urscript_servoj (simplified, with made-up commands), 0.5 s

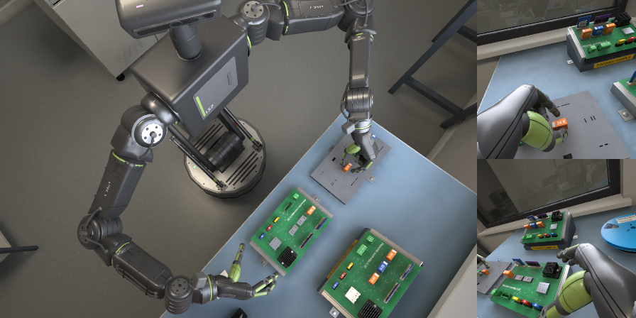R joints 26 68 -19 98 116 -49 21, 498 -282 103, -2 85 -53, 100 3 1, 96, tips 15 -12 123, 21 106 124, 4 106 125, -13 107 122, -28 104 102. L joints 83 54 -89 110 -121 48 -101, 535 134 42, 3 -47 -88, -100 -6 0, 12, tips 15 -28 124, 15 -66 125, 6 -43 74, -10 -40 66, -22 -39 59. Torso joints 340. Base. Camera 433 -226 842, -23 17 -96, 74 67 -6
right: servoj([0.4585, 1.1938, -0.3390, 1.7068, 2.0180, -0.8574, 0.3621])
right: rq_move(0)
right: set_thumb([0.015, -0.012, 0.123])
right: set_index([0.021, 0.106, 0.124])
right: set_middle([0.004, 0.106, 0.125])
right: set_ring([-0.013, 0.107, 0.122])
right: set_little([-0.028, 0.104, 0.102])
left: servoj([1.4474, 0.9396, -1.5461, 1.9127, -2.1140, 0.8445, -1.7629])
left: rq_move(223)
left: set_thumb([0.015, -0.028, 0.124])
left: set_index([0.015, -0.066, 0.125])
left: set_middle([0.006, -0.043, 0.074])
left: set_ring([-0.010, -0.040, 0.066])
left: set_little([-0.022, -0.039, 0.059])
set_torso([0.340])
set_base([0.000, 0.000, 0.0000])

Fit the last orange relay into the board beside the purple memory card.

right: servoj([0.4683, 1.1972, -0.3395, 1.7096, 2.0167, -0.8623, 0.3718])
left: servoj([1.4601, 0.9381, -1.5732, 1.9135, -2.1254, 0.8323, -1.7454])
left: rq_move(234)
left: set_thumb([0.015, -0.034, 0.124])
left: set_index([0.015, -0.062, 0.125])
set_torso([0.336])
